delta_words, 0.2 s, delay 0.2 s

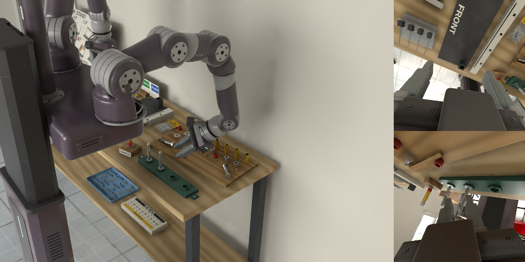R -57 914 1391, -73 66 16, 24 47 -85, 25. L -352 767 1735, 0 100 0, 83 0 -55, 94. Base. Camera 1749, 0 52 86, 100 0 0

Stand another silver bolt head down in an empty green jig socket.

R right 24 down 4 away 1 tipnear 1 cw 15 tipright 10 L right 0 B500500500
